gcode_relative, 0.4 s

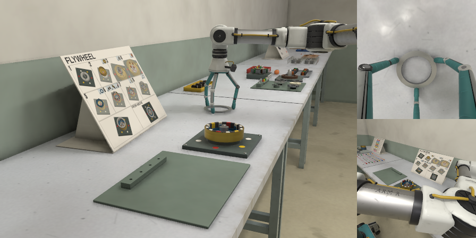R 659 -508 5, 0 0 -100, 87 50 0, 112, tips 0 -62 199, 54 31 199, -55 32 200. Base. Camera 209 900 356, 39 -88 -26, -91 -41 0

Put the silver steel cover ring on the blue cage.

G91 G1 X0.4 Y0.5 Z5.8 A0.0 B0.0 C0.0 S96.3
